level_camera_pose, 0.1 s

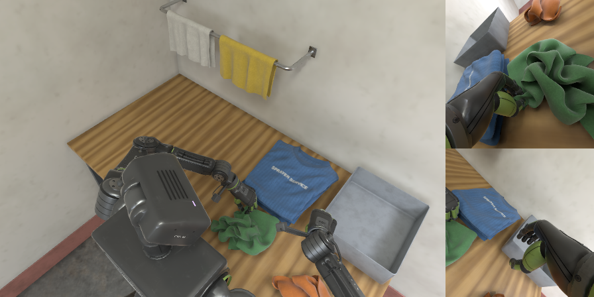R 285 915 436, 8 98 17, 43 -19 88, 50, tips 15 14 124, 21 79 125, 4 79 125, -13 79 121, -28 81 109. L 86 1108 611, 0 100 -1, -93 0 36, 3, tips 17 -42 122, 20 -58 125, 4 -61 124, -12 -56 121, -28 -58 110. Base. Camera 1924, 0 76 65, 100 0 0
R571729359508598517543481588050t500500500i500500500m500500500r500500500l500500500 L521777403500600499407500536003t500500500i500500500m500500500r500500500l500500500 B500500500

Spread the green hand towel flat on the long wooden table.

R571729359508598517543481588049r500499500l500499500 L521778403500600500407500536000t502473486i499518493m501509497
